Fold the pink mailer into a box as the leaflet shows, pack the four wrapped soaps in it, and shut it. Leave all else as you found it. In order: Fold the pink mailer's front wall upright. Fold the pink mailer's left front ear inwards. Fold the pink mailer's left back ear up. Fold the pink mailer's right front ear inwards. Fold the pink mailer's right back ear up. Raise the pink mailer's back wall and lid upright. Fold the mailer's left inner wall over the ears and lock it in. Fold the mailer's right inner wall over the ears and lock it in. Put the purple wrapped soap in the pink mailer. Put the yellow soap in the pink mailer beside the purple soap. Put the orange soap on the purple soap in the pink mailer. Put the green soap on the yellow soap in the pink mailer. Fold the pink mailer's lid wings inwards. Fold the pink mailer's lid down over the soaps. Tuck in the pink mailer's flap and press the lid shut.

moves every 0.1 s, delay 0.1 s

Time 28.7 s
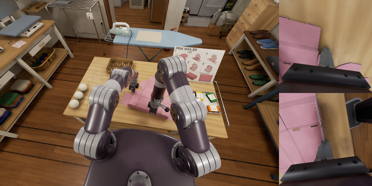C558 R524702332500600499466499406002e527575322 L485712388496600502530499595000e473607339

L504499495
L504497495498500498500
L504496495497500494500
L504494495496500489500
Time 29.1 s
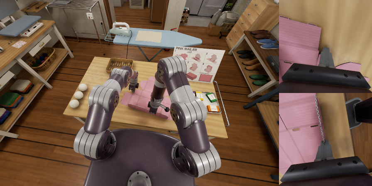C558 R524702332500600499466499406002e527575322 L485711388497600502530499595000e473606339

L505489496495501486500
L507482497496501488500
L508477498499500497500
L511477497502500506500
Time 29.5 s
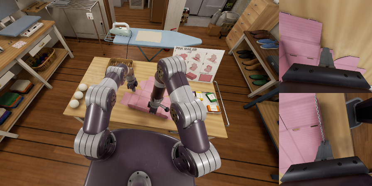C558 R524702333500600499467499406002e526575323 L487706387513599496531500595000e468603340

L519482494503500512500
L526490492503500513500
L530498491502500508500
L530503491
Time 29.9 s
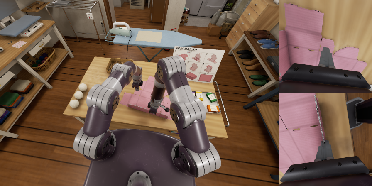C558 R524702333500600500467500405002e526575323 L496700384497600501531500595000e477596336

L528510492
L525516492500500500500
L519521493
L513517495
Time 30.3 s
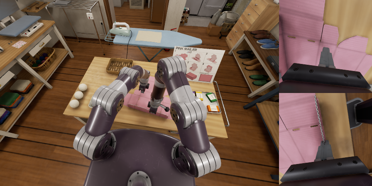C558 R523702333500600499468499405002e526575323 L507705381496600501531500595000e485600334

L505495492500500498500
L499471486499500496500
L489463477
L479469470
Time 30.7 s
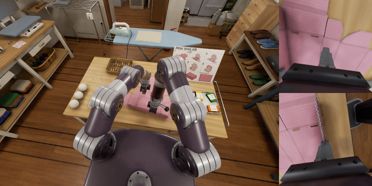C558 R523702333500600500468500405002e526575322 L508700376499600501531499595000e486597332

L473477465
L470484462
L466491462499500500500
L464496462
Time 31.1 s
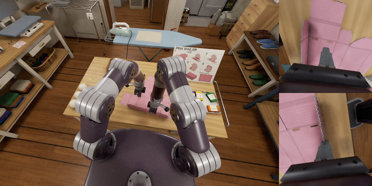C558 R523702333500600501468500405002e526575323 L496692362500600501531499595000e480580325

L464498461
L466501463
L470510469
L479519479
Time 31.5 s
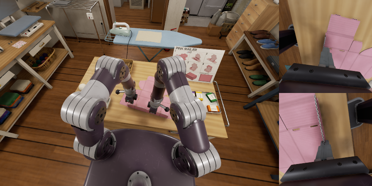C558 R524702333500600501468501405002e527575323 L482692347501600501531499595000e472572319

L491521499
L502518518
L510511526
L517504525
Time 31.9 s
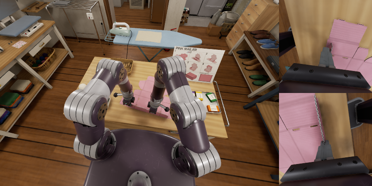C558 R523702333500600501469501405002e526575323 L479700349500600499531500595000e470578323

L526500519
L532499511
L534499500
L533499490
